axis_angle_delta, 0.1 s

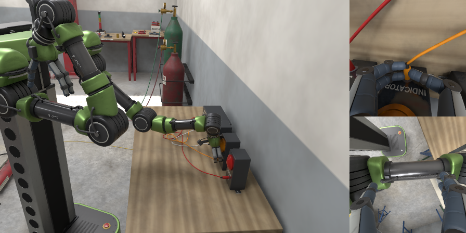R 251 -229 1309, 0 0 -100, 100 0 0, 126, tips 0 -75 146, 12 74 147, -12 74 147. L 754 266 834, 26 -9 -96, -30 94 -17, 4, tips 0 9 126, 12 -11 130, -12 -12 131. Base. Camera 868 -851 1614, -27 85 -44, 95 32 5

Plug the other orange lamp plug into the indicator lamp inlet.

right position: 0.1 0.0 0.0; rotation: -0.05 1.00 -0.01 0.1
left position: 0.8 0.4 0.1; rotation: -0.91 0.41 -0.09 0.1; gripper: 0.0; thumb: 0.0 -1.8 -1.4; index: 0.0 1.8 -1.1; middle: 0.0 2.0 -1.3
